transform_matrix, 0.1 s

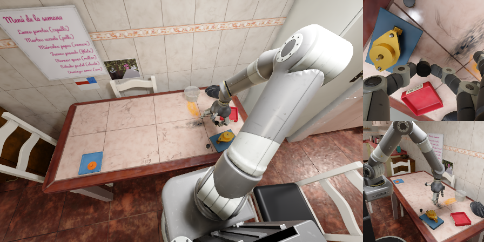R 465 -222 141, 0 0 -100, 84 54 0, 21, tips 0 -23 175, 30 95 176, 0 21 178, -30 105 173. Base. Camera 10 138 902, 56 -16 -82, -27 -96 0
matrix: -0.540 0.842 -0.002 0.465 0.842 0.540 0.001 -0.222 0.002 -0.001 -1.000 0.141; gripper: 0.021; thumb: 0.000 -0.023 0.175; index: 0.030 0.095 0.176; middle: 0.000 0.021 0.178; ring: -0.030 0.105 0.173
base: 0.000 0.000 0.000

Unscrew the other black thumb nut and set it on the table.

matrix: -0.465 0.885 0.000 0.482 0.885 0.465 0.001 -0.200 0.000 0.001 -1.000 0.105; gripper: 0.006; thumb: 0.000 -0.008 0.169; index: 0.030 0.096 0.176; middle: 0.000 -0.003 0.168; ring: -0.030 0.109 0.169
